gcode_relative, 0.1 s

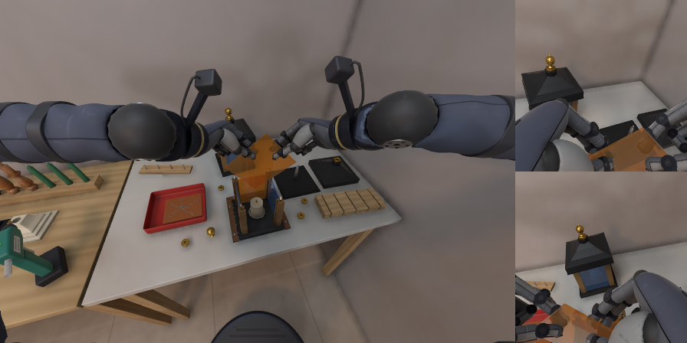R 448 -45 340, -1 72 -69, 99 -8 -10, 7, tips 15 35 124, 24 55 126, 6 58 126, -10 40 66, -21 39 59. L 449 16 336, 9 -69 -72, -99 -15 2, 0, tips 15 -41 123, 24 -50 125, 6 -53 124, -10 -43 56, -22 -42 51. Base. Head 0 45. Camera 132 0 590, 71 0 -70, 0 -100 0

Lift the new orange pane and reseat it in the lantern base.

T1 G91 G1 X0.0 Y0.0 Z0.0 A0.0 B0.0 C0.0 S0.5
T1 M100 (thumb) 0.0 1.6 -0.2
T1 M100 (middle) 0.0 -1.9 0.7
T2 G91 G1 X0.0 Y0.0 Z0.0 A0.0 B0.0 C0.0 S0.4
